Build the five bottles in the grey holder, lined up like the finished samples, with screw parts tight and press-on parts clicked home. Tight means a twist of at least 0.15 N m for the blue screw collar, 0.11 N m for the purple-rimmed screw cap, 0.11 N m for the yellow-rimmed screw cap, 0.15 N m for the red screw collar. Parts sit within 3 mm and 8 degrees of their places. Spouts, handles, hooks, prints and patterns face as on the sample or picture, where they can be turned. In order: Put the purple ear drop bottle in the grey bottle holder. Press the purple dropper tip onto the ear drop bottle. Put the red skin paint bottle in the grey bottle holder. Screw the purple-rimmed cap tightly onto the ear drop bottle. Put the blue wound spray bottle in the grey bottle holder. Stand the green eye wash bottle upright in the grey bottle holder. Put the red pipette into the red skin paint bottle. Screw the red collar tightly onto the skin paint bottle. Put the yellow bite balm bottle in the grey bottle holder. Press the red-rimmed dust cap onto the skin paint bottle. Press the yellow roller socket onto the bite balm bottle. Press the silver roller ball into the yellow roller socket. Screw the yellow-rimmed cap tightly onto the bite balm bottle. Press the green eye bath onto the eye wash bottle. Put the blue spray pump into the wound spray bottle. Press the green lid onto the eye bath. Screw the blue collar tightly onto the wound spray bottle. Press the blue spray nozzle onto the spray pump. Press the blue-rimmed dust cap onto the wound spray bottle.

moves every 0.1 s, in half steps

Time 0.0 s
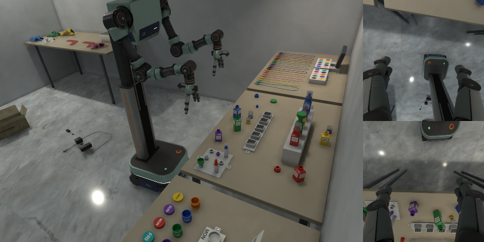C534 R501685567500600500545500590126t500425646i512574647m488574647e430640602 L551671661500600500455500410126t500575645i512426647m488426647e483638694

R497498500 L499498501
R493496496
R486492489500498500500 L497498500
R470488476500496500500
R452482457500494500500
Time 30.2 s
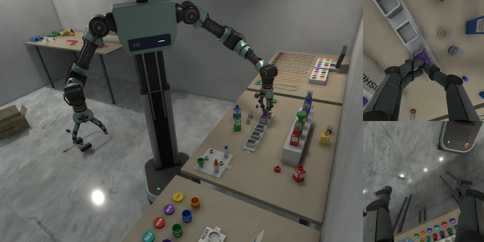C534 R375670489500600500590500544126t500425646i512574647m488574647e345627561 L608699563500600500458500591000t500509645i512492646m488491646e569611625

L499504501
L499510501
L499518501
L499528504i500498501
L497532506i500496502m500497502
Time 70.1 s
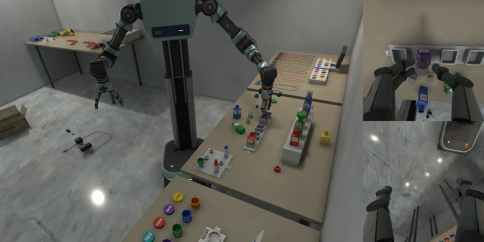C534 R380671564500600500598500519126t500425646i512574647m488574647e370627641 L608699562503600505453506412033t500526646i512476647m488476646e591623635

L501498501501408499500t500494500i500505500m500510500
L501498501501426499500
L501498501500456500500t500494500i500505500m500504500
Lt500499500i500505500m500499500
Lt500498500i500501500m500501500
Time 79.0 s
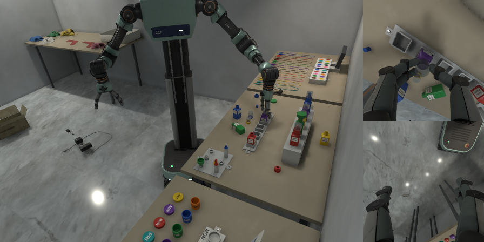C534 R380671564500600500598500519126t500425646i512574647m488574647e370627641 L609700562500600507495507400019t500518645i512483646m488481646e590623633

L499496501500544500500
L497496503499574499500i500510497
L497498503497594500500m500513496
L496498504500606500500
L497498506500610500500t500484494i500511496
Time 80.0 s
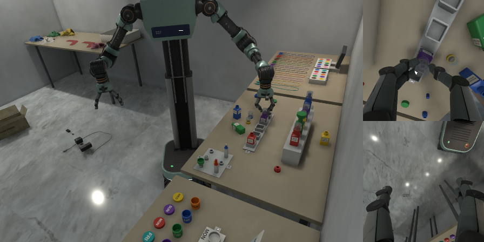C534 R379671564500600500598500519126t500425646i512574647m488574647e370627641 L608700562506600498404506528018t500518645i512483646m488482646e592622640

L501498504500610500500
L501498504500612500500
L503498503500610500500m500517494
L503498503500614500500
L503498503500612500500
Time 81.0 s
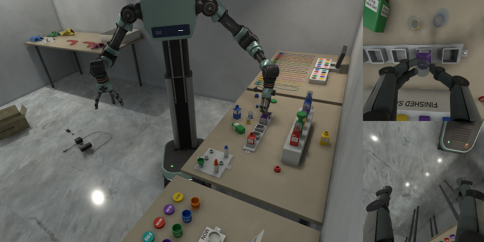C534 R380670564500600500598500519126t500425646i512574647m488574647e370627641 L609700563496600496567506574018t500518645i512483646m488482646e595619640

L500498500500610500500
L501498499500610500500
L501498499500612500500
L499498499500612500500
L499498499500610500500
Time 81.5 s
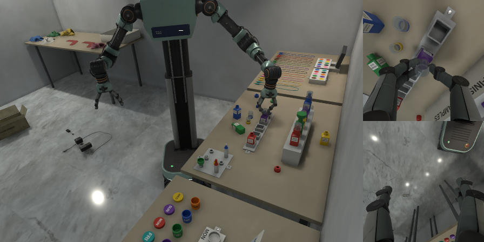C534 R380671564500600500598500519126t500425646i512574647m488574647e370627641 L609700562494600502598506482018t500518645i512483646m488482646e593620636

L499498499500612500500
L497498500500612500500
L497500500500604500500
L497498500499588499500
L499498501497560500500t500489496i500508497m500510497
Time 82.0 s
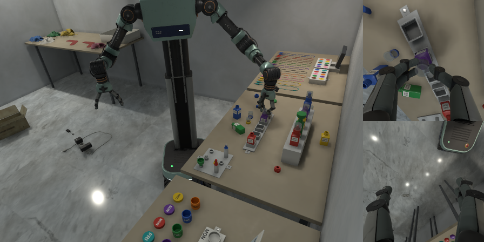C534 R380671564500600500598500519126t500425646i512574647m488574647e370627641 L609700562497600506547506412018t500518645i512483646m488482646e591622633

L500498503500530500500t500499500i500501500m500501500
Lt500501500i500499500m500499500
Lt500502500i500498500m500497500
Lt500503500i500497500m500496500
Lt500504500i500495500m500495500
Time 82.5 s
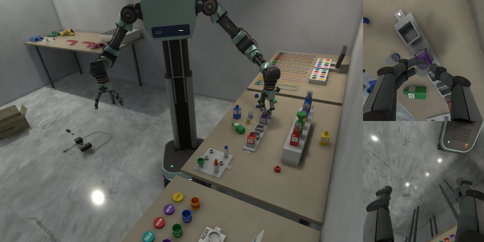C534 R379671564500600500598500519126t500425646i512574647m488574647e370627641 L609700562498600506540507409024t500521645i512480646m488479647e591622633

Lt500504500i500495500m500497500
hold
hold
Lt500501500
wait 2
L499498501500488500500
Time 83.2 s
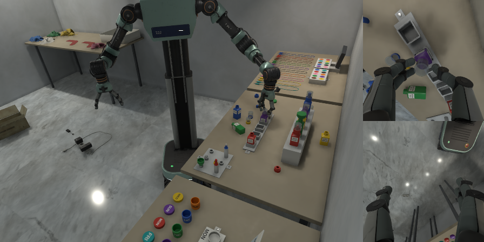C534 R380671564500600500598500519126t500425646i512574647m488574647e370627641 L609700562498600506541507409032t500525646i512476647m488476647e591622633

L500498503500462500500
L500498503500432500500
L501498504500406500500
L503498506499392499500
L503498506499388499500
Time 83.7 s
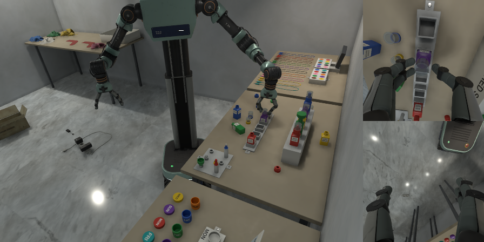C534 R380671564500600500598500519126t500425646i512574647m488574647e370627641 L609700562495600503592506462032t500525646i512476647m488476647e592621634

L500498506500386500500
L500496503500386500500
L499498504500390500500
L499498504500390500500
L497498506499394501500
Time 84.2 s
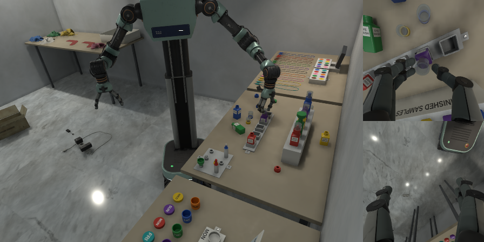C534 R379671564500600500598500519126t500425646i512574647m488574647e370627641 L609700562495600497580506559032t500525646i512476647m488476647e595620639

L497498506500394500500
L499498504500392500500
L497498503500392500500
L497498503500392500500
L496498501500394500500
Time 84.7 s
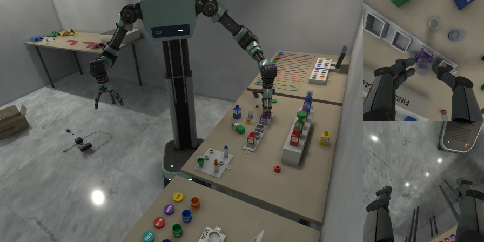C534 R380671564500600500598500519126t500425646i512574647m488574647e370627641 L609700563500600494495506600032t500525646i512476647m488476647e595619642

L496498501500392500500
L496498501500390500500
L497498500500388500500
L496498499500388500500
L497498500500386500500
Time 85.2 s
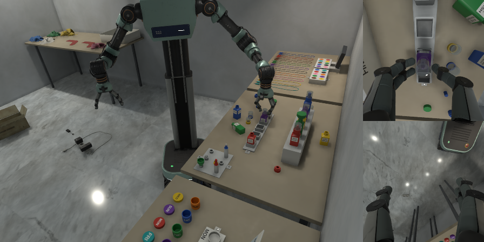C534 R380670564500600500598500519126t500425646i512574647m488574647e370627641 L608700563505600497418506556032t500525646i512476647m488476647e593621641

L499498499500388500500
L499498499500386500500
L500498500501388499500
L501498499501388499500
L501498499499388499500
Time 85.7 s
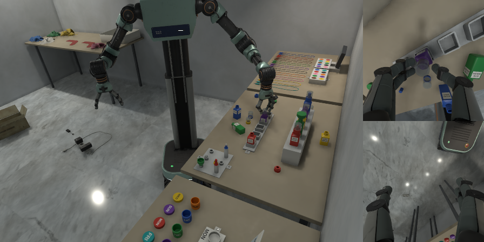C534 R380671564500600500598500519126t500425646i512574647m488574647e370627641 L608700562505600503414506449032t500525646i512476647m488476647e590623636

L500498500499392499500t500496500i500504500m500505500
L501498501500404500500t500495500i500505500
L500498500500428500500t500495500m500505500
L500498500500460500500t500495500i500505500m500506500
L499498501500484500500t500495500i500505500m500501500
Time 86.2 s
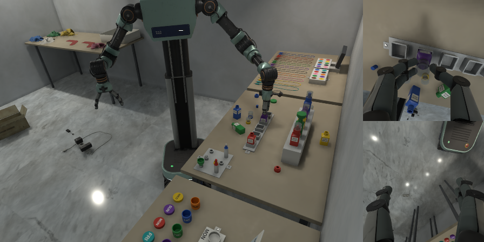C534 R380671564500600500598500519126t500425646i512574647m488574647e370627641 L608700562502600506463506407022t500520646i512481647m488480647e590623634

L500498503t500500499i500505500
Lt500492497i500505498m500508497
Lt500486494i500509496m500513495
Lm500511496
L499498501500504500500t500485494i500509496m500512496
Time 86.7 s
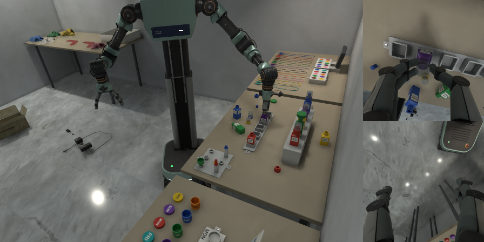C534 R380671564500600500598500519126t500425646i512574647m488574647e370627641 L609700562502600506464506407019t500519645i512483646m488482646e590623634

L499498501500526500500i500509497
L497498503500552500500
L499498504500580500500
L499498504500602500500
L499498504499610501500
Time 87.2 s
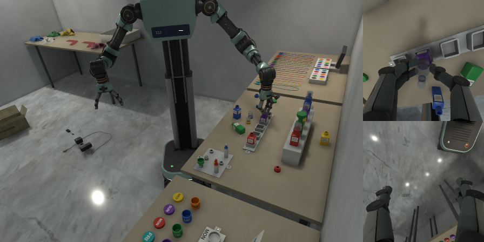C534 R380671564500600500598500519126t500425646i512574647m488574647e370627641 L608700562505600503414506449019t500519645i512483646m488482646e590624636

L499498504499612501500
L499498507500612500500t500485494i500510496m500513495
L500498506499610499500t500486495i500509497m500512496
L500498506500612500500
L501498504500610500500
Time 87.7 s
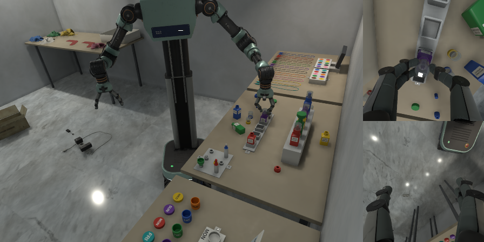C534 R379671564500600500598500519126t500425646i512574647m488574647e370627641 L608700563506600498407506537019t500519645i512483646m488482646e592622640

L501498504500612500500
L503498503499612501500
L504498504500614500500
L504498504500610500500t500484493i500511496m500514495
L503498503500610500500t500486495i500509497m500512496
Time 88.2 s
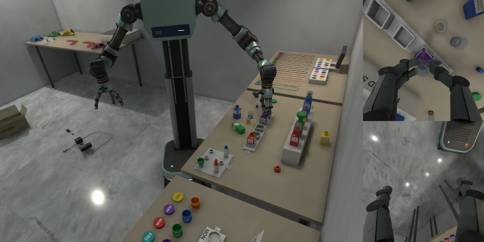C534 R380670564500600500598500519126t500425646i512574647m488574647e370627641 L609700563500600494494506600019t500518645i512483646m488482646e595620642

L503498500500608500500t500485494i500510496m500513495
L503498500500608500500t500486495i500509497m500512496
L501498499500608500500
L501498499500610500500
L501498499499610501500i500510497
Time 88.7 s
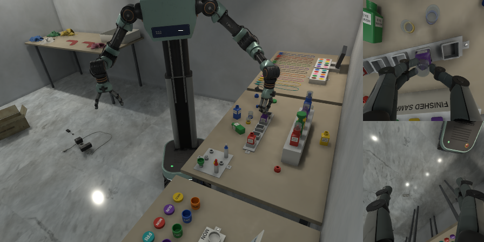C534 R380670564500600500598500519126t500425646i512574647m488574647e370627641 L609700563495600497580506559019t500518645i512483646m488482646e595620639

L500498500499610501500m500513496
L500498500500612500500m500512496
L499498499499600499500
L499498499499580499500t500484493i500513495m500513495
L500498500500552500500t500481492i500515494m500514495
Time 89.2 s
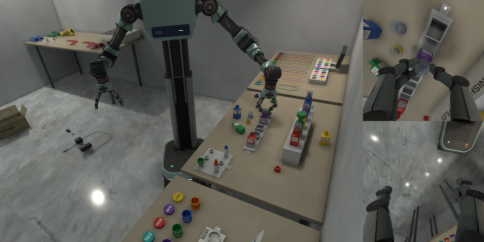C534 R379671564500600500598500519126t500425646i512574647m488574647e370627641 L609701562494600502597506477018t500518645i512482646m488484646e593621636

L500498503500522500500t500480491i500516493
L500498503i500517493
hold
Lt500483492i500516494m500512495
Lt500492497i500507498m500506498
Lt500501500i500499500m500499500
L497498503t500502500i500498500m500498500
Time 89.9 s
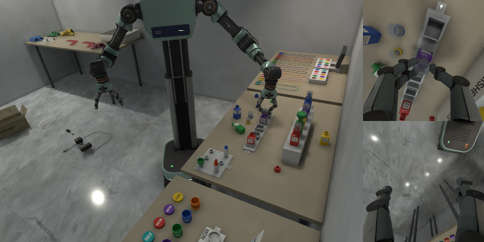C534 R379671564500600500598500519126t500425646i512574647m488574647e370627641 L609701562494600502596506473020t500519645i512480647m488483646e593621635

Lt500503500i500497500m500497500
Lt500503500i500497500m500496500
Lt500506500i500495500m500492500
Li500496500
hold
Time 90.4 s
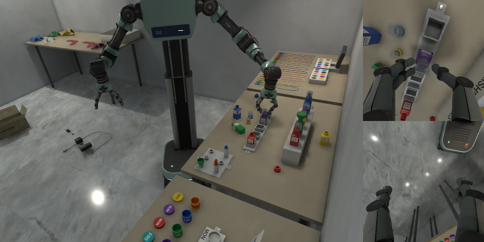C534 R380671564500600500598500519126t500425646i512574647m488574647e370627641 L609701562494600502596506472033t500525645i512475647m488476646e593621635

Lt500502500
hold
hold
L500486503
L499474504t500505500i500495500m500495500
L491456508500504500500t500508500i500492500m500492500
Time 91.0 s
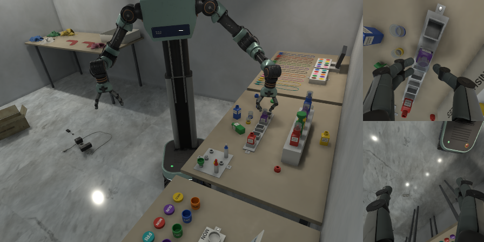C534 R380671564500600500598500519126t500425646i512574647m488574647e370627641 L609697562494600502596506472040t500529645i512472647m488472646e594620636

L477448517499512499500
L455460531499522499500
L436482544499530499500
L431496547497534497500
L436504544497534497500
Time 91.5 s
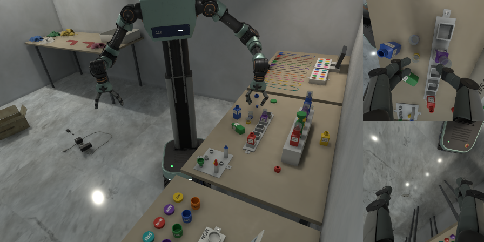C534 R380670564500600500598500519126t500425646i512574647m488574647e370627641 L597691570497600501588503452051t500535645i512466647m488466646e599615647

L438508542499534499500
L438510542499534499500
L438512542499534499500
L439512541499530499500
L445510538499522499500
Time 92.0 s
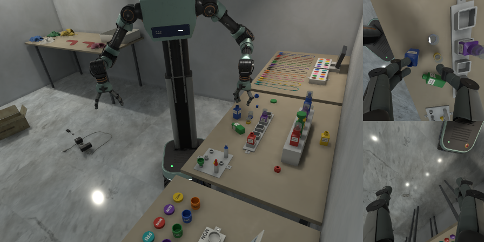C534 R379671564500600500598500519126t500425646i512574647m488574647e370627641 L578694582500600500568500426051t500535645i512466647m488466646e595619657

L455508531499516499500
L467506521
L480504514
L493502507
L499500504
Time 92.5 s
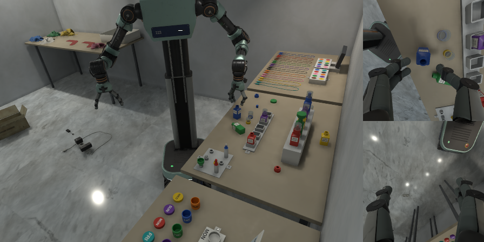C534 R379671564500600500598500519126t500425646i512574647m488574647e370627641 L572696586500600500564500423051t500535645i512466647m488466646e589623662

hold
hold
L500498503500502500500
hold
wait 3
L500500500
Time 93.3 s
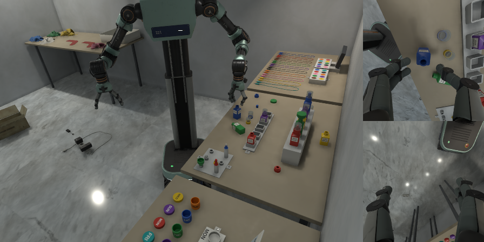C534 R379671564500600500598500519126t500425646i512574647m488574647e370627641 L572695586500600500563500422051t500535645i512466647m488466646e589622663

hold
L500500503
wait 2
R500498503
L500502503
L500510503501500499500
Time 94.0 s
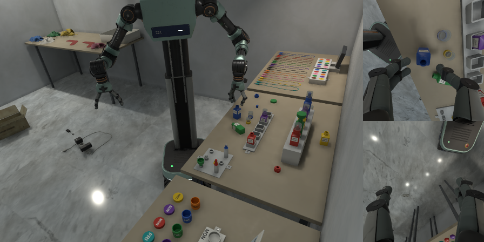C534 R379670564500600500598500519126t500425646i512574647m488574647e370627641 L572696586500600500563500422051t500535645i512466647m488466646e589623663

L500524503
L500536500
L499544501
L500544503
L501534501t500492501i500509500m500508501
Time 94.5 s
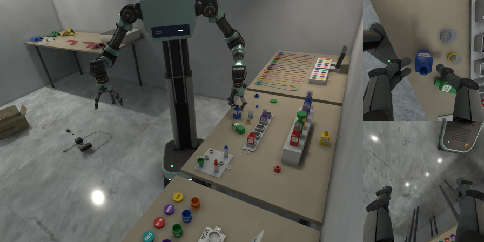C534 R379671564500600500598500519126t500425646i512574647m488574647e370627641 L572706586500600501563500422051t500535645i512466647m488466646e581629663

L501522501t500489501i500512500m500512501
L500510500t500489500i500512500m500512500
L500504503t500494499i500505499m500505499
Lt500488496i500509497m500508497
L500500503t500480492i500515495m500514495
Lt500479492i500516495m500516495
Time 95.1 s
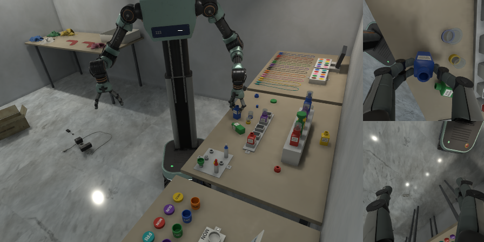C534 R379671564500600500598500519126t500425646i512574647m488574647e370627641 L572709586501600500563500422032t500525645i512476646m488475646e579630662

Lt500478492i500517495m500517495
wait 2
L501486501
L504470501500498500500
L518450499500492500500
L540434494500488500500
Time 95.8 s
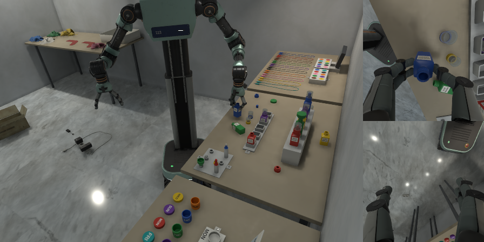C534 R379671564500600500598500519126t500425646i512574647m488574647e370627641 L574703586501600500565500424032t500525645i512476646m488475646e584627662

L569442490501482501500
L593460489501478501500
L605478486499476501500
L609492485499476501500
L606500485500478500500
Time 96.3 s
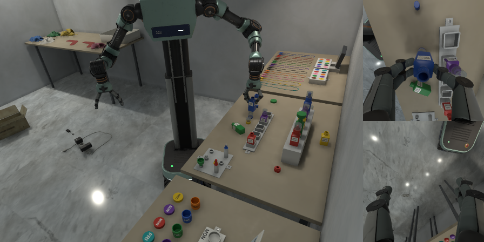C534 R380670564500600500598500519126t500425646i512574647m488574647e370627641 L598694582500600501579501438032t500525645i512476646m488475646e605605655

L599504486499482499500
L585508489499486499500
L566512490499490499500
L541514496
L520512500
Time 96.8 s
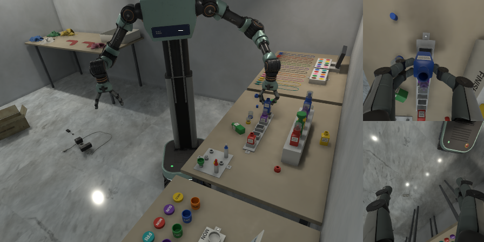C534 R380670564500600500598500519126t500425646i512574647m488574647e369627641 L618697579500600500585501448032t500525645i512476646m488475646e606605650

L507506501
hold
hold
hold
hold
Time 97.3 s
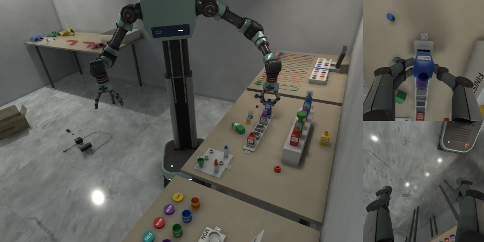C534 R379670564500600500598500519126t500425646i512574647m488574647e370627641 L619698579500600500585500448032t500525645i512476646m488475646e605606650

L500504503501498499500
L497510503503496500500
L497514503
L499518501
L499524501
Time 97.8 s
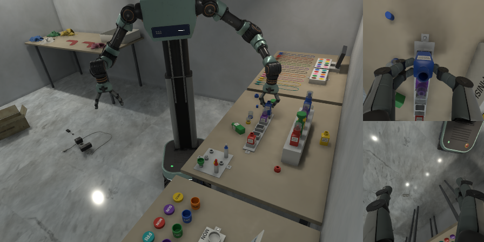C534 R380670564500600500598500519126t500425646i512574647m488574647e370627641 L619702579500600502586501449032t500525645i512476646m488475646e603610649

L499528501
L500524503
L500516503
hold
hold
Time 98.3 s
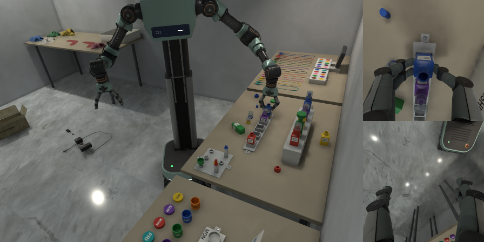C534 R379670564500600500598500519126t500425646i512574647m488574647e370627641 L619707579500600501586501449032t500525645i512476646m488475646e599615648

L499502501
hold
Lt500484495i500514496m500513497
Lt500495499i500505499m500504499
Lt500501500i500499500m500499500
Lt500502500i500498500m500498500
Lt500503500i500497500m500497500
Lt500504500i500496500m500496500
L499498504t500506500i500494500m500495500
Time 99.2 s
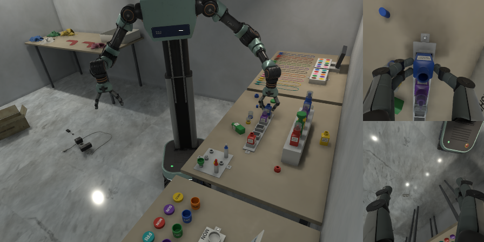C534 R380670564500600500598500519126t500425646i512574647m488574647e370627641 L619707579500600502586501449039t500529645i512472647m488472647e599615648

hold
hold
hold
Lm500499500
L500498500
hold
